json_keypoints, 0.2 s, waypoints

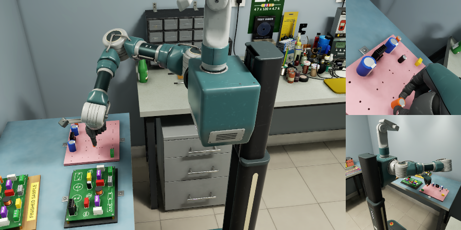R 448 -206 60, -1 -2 -100, 14 -99 2, 2, tips 15 36 124, 15 61 125, 7 44 66, -9 40 58, -21 40 53. Base. Camera 296 856 885, -12 -82 -56, -99 14 0
{"arm": {"points": [448.6, -204.3, 180.0, 446.2, -195.5, 59.9, 449.2, -217.0, 60.2], "thumb": [15.3, 35.7, 123.6], "index": [15.5, 61.2, 124.6], "middle": [6.9, 43.5, 65.7], "ring": [-9.5, 40.3, 58.2], "little": [-21.3, 40.4, 52.8]}, "base": [0.0, 0.0, 0.000]}

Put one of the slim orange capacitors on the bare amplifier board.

{"arm": {"points": [455.0, -159.6, 181.5, 455.1, -152.2, 61.3, 451.1, -171.8, 61.8], "thumb": [16.4, 49.5, 118.7], "index": [17.3, 47.2, 120.0], "middle": [6.9, 43.5, 64.2], "ring": [-9.5, 41.2, 57.4], "little": [-20.9, 40.6, 51.8]}, "base": [-0.2, -0.1, 0.000]}
